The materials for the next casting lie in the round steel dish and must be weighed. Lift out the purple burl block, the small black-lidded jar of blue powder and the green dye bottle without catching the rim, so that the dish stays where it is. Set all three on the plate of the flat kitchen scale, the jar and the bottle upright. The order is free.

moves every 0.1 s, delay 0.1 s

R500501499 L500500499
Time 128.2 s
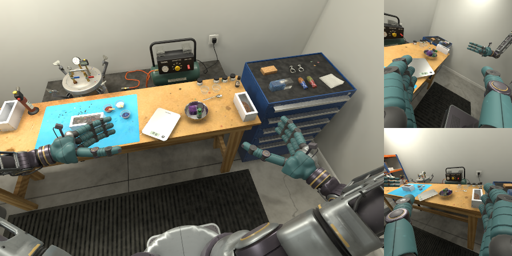C555 R587694373442510581582512556202t500381732i537616735m500616735r463616735e641575295 L410698373589512544545460420202t500620732i537383734m500383734r463383734e352593280

Li500497499r500497499
Li500483493r500483493
Li500472487r500472487
Li500464478r500464478
Li500474482r500474482
Li500481485r500481485
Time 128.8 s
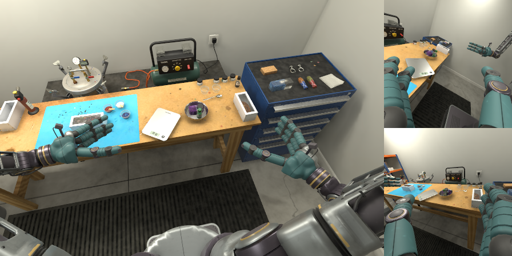C555 R587694373442510581582512556202t500381732i537616735m500616735r463616735e641575295 L410698373589512544545460420202t500620732i537349717m500383734r463349717e352593280

hold
Li500495496r500495496
Lt500499500m500501500
L504501502500500501500t500494500m500506500
L511502506500500504500t500489500m500512500
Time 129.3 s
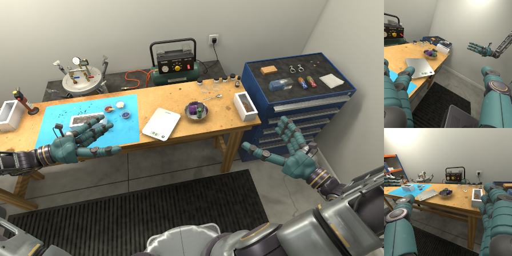C555 R587694373442510581582512556202t500381732i537616735m500616735r463616735e641575295 L410698373589512544545460420202t500619732i537336706m500384735r463336706e352593280

L520502513499499507500t500489500m500512500
L528502519498498509500t500491500m500511500
L535502525497498512500t500493500m500511500
L541503529497498515500t500494500m500511500
L544503531497498516500t500494499m500511499
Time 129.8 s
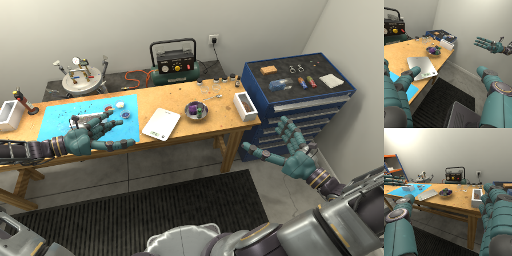C555 R587694373443510581582512556202t500381732i537616735m500616735r463616735e641575295 L423699383585526545552465422172t500604733i537336706m500404735r463336706e358585284

L546504531497498517500t500493499m500511500
L545504532497497517500t500492499m500512500
L546503533497497517500t500491500m500513500
L546503532497497517500t500491500m500512500
L546503532497497517500t500491500m500512500
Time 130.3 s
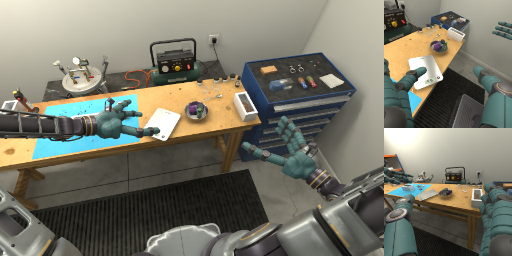C555 R586694373443510581582512556202t500381732i537616735m500616735r463616735e640575295 L446703400574550546562476426141t500593732i537336706m500423734r463336706e373572293

R500500499 L546504532497497517500t500491500m500512500
L546504533497497517500t500490500m500512500e546482525
L544504531498497516500t500489500m500512500e543488525
L541504529499497514500t500489500m500512500e541492523
L539505528500496513500t500489500m500512500e544494523
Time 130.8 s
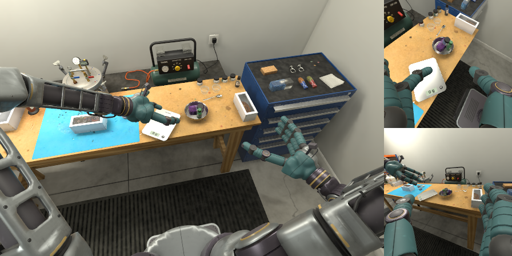C555 R586694373443510581582512556202t500381732i537616735m500616735r463616735e640575294 L470706419554572544570490430106t500577732i537336706m500443734r463336706e397564308

R499500498 L541507529502493512500t500490500m500512500e548496525
L545509531505491511500t500489500m500511500
L545514530507489509500t500488500m500505500
L543517528509487507500t500488500m500504500e504536532
L539518526512486504500t500488500e487552534
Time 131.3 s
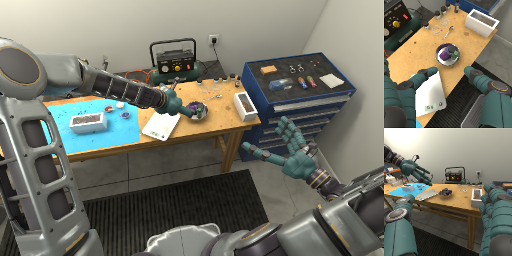C555 R586694373443510581582512556202t500381732i537616735m500616735r463616735e640575294 L489712433536577554579505439078t500562732i537336706m500456735r463336706e415565319

L536516525514486502500t500488500
L535516524515487500500t500488500
L534515523514487500500t500498499i500501501m500505499r500501501
L531515519513489499500t500499500i500500501m500501500r500500501
L525512515511491499500t500499500
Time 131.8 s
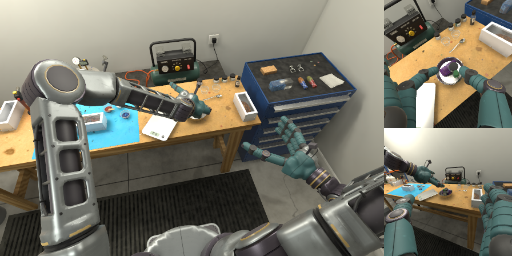C555 R586694373443510581582512556202t500381732i537616735m500616735r463616735e640575294 L507720447516565574590520462061t500549732i537336707m500460734r463336707e419589337

L515510511508493500500t500492499i500504504m500507498r500504504
L510506507505496500500t500497500i500501500m500499500r500501500
L504503503t500498500i500499499m500501500r500499499
Lt500499500i500497497m500495501r500497497
hold
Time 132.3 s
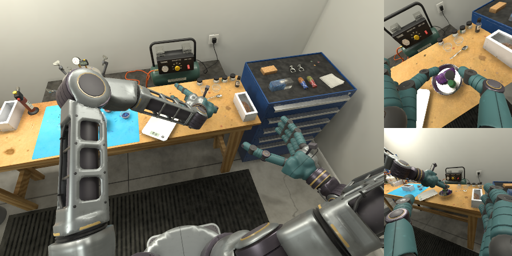C555 R586694373443510581582512556202t500381732i537616735m500616735r463616735e640575294 L513723452509558581593524473056t500545732i537337707m500461734r463337707e429601344

L500500498
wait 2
L499500498
hold
L498500498
hold
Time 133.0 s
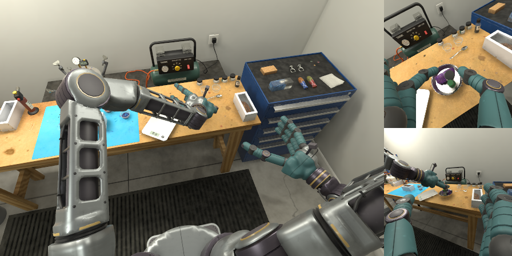C555 R586694373442510581582512556202t500381732i537616735m500616735r463616735e640575294 L514723452510557581593523472058t500545732i537336707m500458734r463336706e429601344

hold
L498509500
L496518502e497517505
L494527504501499500500
L493530506
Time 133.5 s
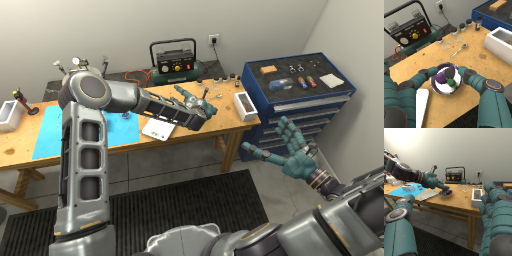C555 R586694373443510581582512556202t500381732i537616735m500616735r463616735e640575294 L513728452509558581593524472058t500545732i537336706m500458734r463336706e428604345

L496528504501500499500
L498522504t500498500m500502500
L499517502t500496500m500504500
L500514499t500496500
L499508499t500496500m500504500
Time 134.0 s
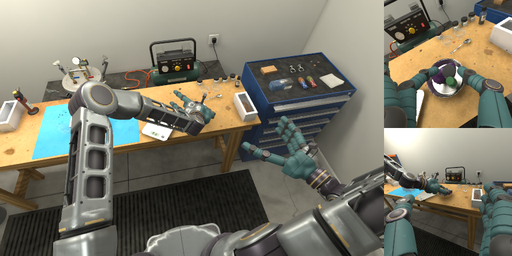C555 R586694373443510581582512556202t500381732i537616735m500616735r463616735e640575294 L511740455509557582593523473053t500542731i537336706m500461734r463336706e429616348

Lt500496500m500504500
Lt500496500m500504500
Lt500496500m500504500
Lt500496500m500504500
Lt500496501m500504501
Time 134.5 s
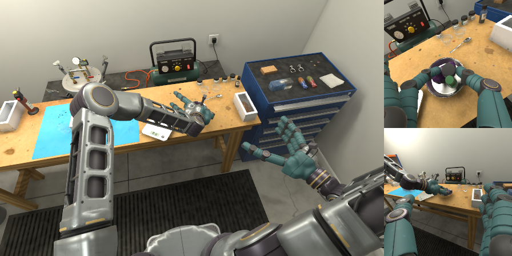C555 R586694373442510581582512556202t500381732i537616735m500616735r463616735e640575294 L511741455509557582593523473040t500536731i537336706m500467734r463336706e429617349

Lt500496501m500504501
Lt500496500m500504500
Lt500494500m500506500
Lt500498499m500504499
Lt500495498i500506505m500509497r500506505
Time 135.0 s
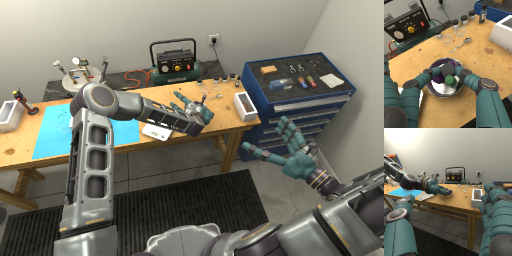C555 R586694373442510581582512556202t500381732i537616735m500616735r463616735e640575294 L511741455509557582593523473033t500532732i537336706m500471735r463336706e429617349

L499496498t500492497i500510508m500514495r500510508
L499487498t500491497i500510508m500514495r500510508
L497476499t500491497i500510508m500514495r500510508
L492468499499501500500i500510507r500510507
L481468498496503499500i500511507r500511507
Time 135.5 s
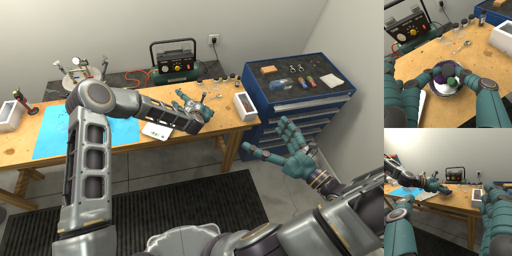C555 R586694373442510581582512556202t500381732i537616735m500616735r463616735e640575294 L511734455510556582593523473031t500532732i537349717m500472735r463349717e428613348

L464480497493506499500i500511507r500511507e463468481
L449494496491509498500i500511506r500511506
L443506496491510498500i500511506r500511506
L442510496490510497500i500511506r500511506
L443512496490510497500i500509505r500509505
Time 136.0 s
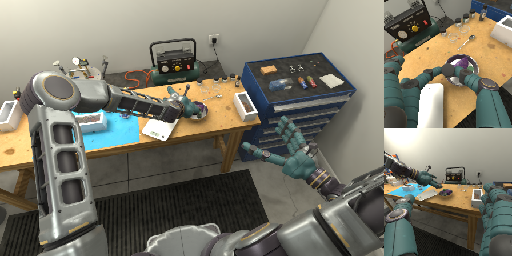C555 R586694373442510581582512556202t500381732i537616735m500616735r463616735e640575294 L488730453523567570589515457031t500532732i537368728m500472735r463368728e408597336

L442511496490509498500i500508504r500508504
R499500499 L442512496490509498500
L445511496490509498500
L449513496491508499500
L460516497493506500500
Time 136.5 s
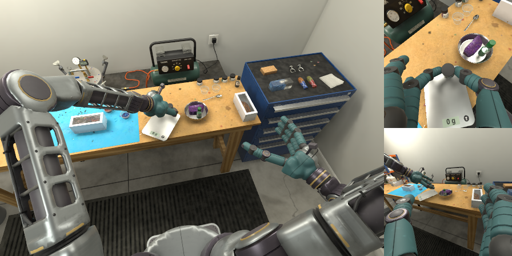C555 R586694373442510581582512556202t500381732i537616735m500616735r463616735e640575294 L463736450536576554581503442031t500532732i537375732m500472735r463375732e401592331

L476522498496503501500
L490524499
L498521499500499501500
L500515498
L499507499
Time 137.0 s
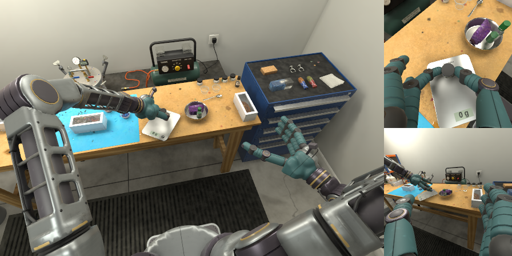C555 R586694373443510581582512556202t500381732i537616735m500616735r463616735e640575294 L455746449539578548578499438031t500532732i537376732m500472735r463376732e401597333

hold
hold
hold
hold
L500501499
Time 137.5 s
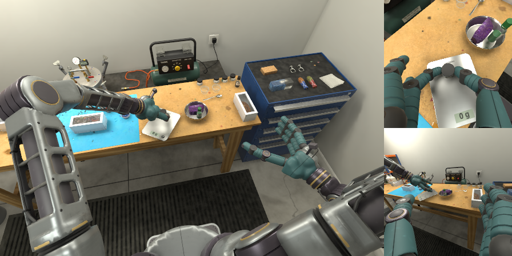C555 R587694373443510581582512556202t500381732i537616735m500616735r463616735e640575294 L454747450538578549579500438031t500532732i537376732m500472735r463376732e401598334

L500503498
L499504498
L499505499
L499505499
L499505499
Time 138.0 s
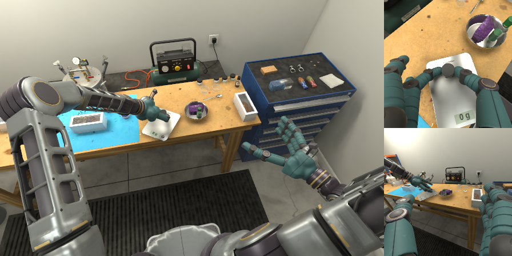C555 R587694373443510581582512556202t500381732i537616735m500616735r463616735e640575294 L455749449539578549579500438031t500532732i537376732m500472734r463376732e400600334

L499500499
hold
hold
hold
hold
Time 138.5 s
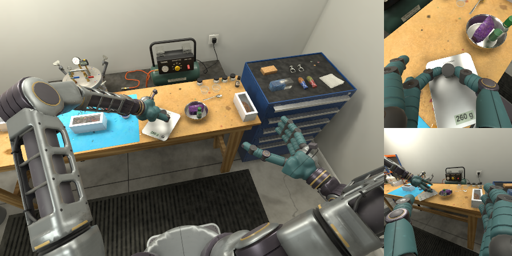C555 R586694373442510581582512556202t500381732i537616735m500616735r463616735e640575294 L454749449538578549579500438031t500532732i537376732m500472734r463376732e400600334

hold
L499500499t500492498m500512496
Lt500497499m500505499
L499499499t500501500m500499500
Lt500501500m500499500
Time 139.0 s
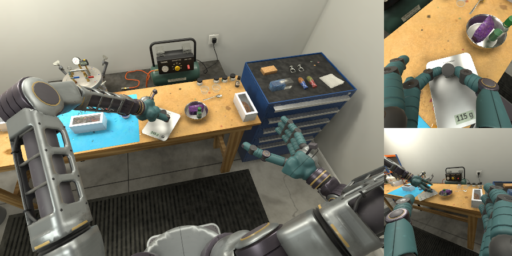C555 R586694373442510581582512556202t500381732i537616735m500616735r463616735e640575294 L454749449538578549579500438032t500532732i537376732m500472735r463376732e400600334

Lt500502500m500499500
Lt500502500m500498500
Lt500505500i500497499m500495500r500497499
L499492498t500510500i500480490m500490500r500480490
L500482497t500501500i500478488m500499500r500478488
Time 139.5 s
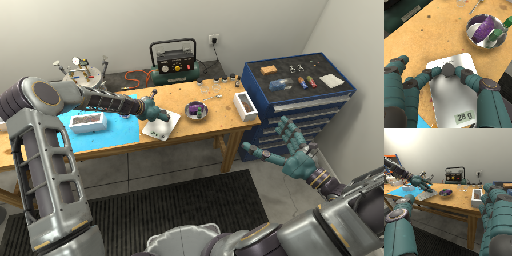C555 R587694373443510581582512556202t500381732i537616735m500616735r463616735e640575294 L454748449538578549579500438045t500538732i537369729m500465735r463369729e400599333

L510472496501502500500t500499500i500474483m500501500r500474483
L524469494501505499500i500481486r500481486
L538470496501508499500i500485488r500485488
L547475496502510499500i500491493r500491493
L553479496503511498500i500495496
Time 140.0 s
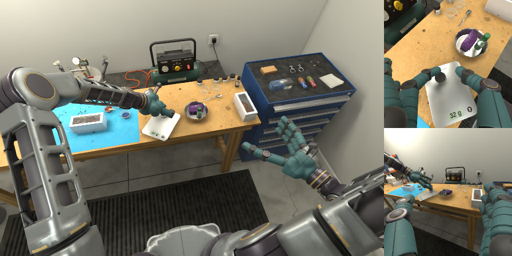C555 R587694373442510581582512556202t500381732i537616735m500616735r463616735e640575294 L466734448543577548574501433043t500537732i537339710m500466735r463339710e404590331

L553481496503511498500
L552480496503511497500
L552480497503511497500i500498498
L547482496502509498500r500500499
L542484497502508498500
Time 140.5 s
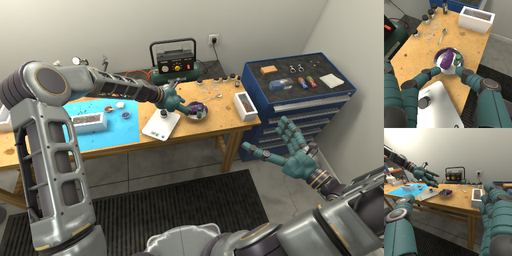C555 R586694373443510581582512556202t500381732i537616735m500616735r463616735e640575294 L493724447554573542560503420043t500537732i537338709m500466735r463336707e411588333

L532487498502506498500r500498498
L521491498502505498500r500494494
L510495498r500494494
Lr500494494
hold
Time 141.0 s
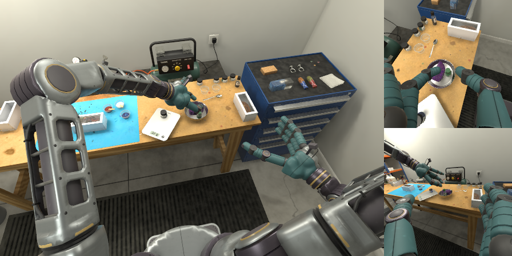C555 R586694373443510581582512556202t500381732i537616735m500616735r463616735e640575294 L506719446558571539553504415043t500537732i537338709m500466735r463341711e417587335

Lr500494494
L499501499r500494494
L500507500
L502516502r500494494
L504526504500500499500
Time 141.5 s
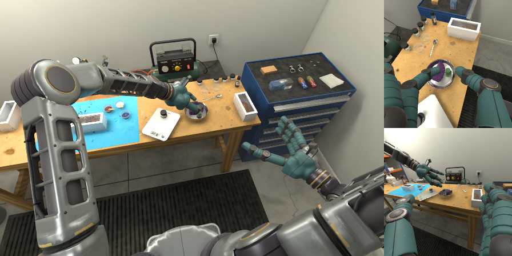C555 R586694373442510581582512556202t500381732i537616735m500616735r463616735e640575294 L506720447558571539553503415043t500537732i537338709m500466735r463341712e416588336

L505531505
L504529505r500494494
L503524503t500498500i500498498m500502500
L501518501t500495500m500506500
L500515499t500495500r500493494
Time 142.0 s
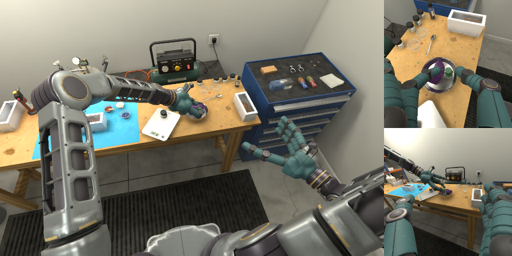C555 R586694373443510581582512556202t500381732i537616735m500616735r463616735e640575294 L509735449559571539552503415039t500535732i537339710m500468735r463343713e417602341

L499508499t500495500m500506500
L500504498t500495500m500506500
Lt500495500m500506500
Lt500495500m500506500
Lt500495500m500506500
